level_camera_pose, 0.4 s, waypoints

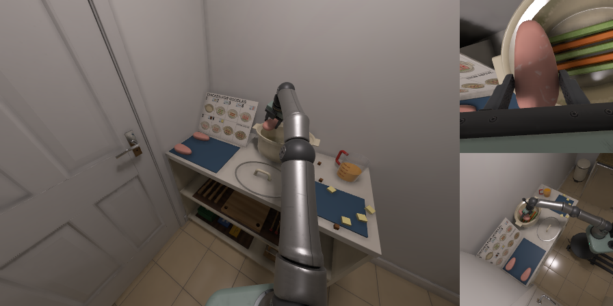R 240 410 806, -4 91 41, 71 32 -62, 64. Base. Head -5 38. Camera 614, 0 62 79, 100 0 0
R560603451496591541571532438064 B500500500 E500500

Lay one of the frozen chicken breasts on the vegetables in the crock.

R564603452496590543583527451058 E500499
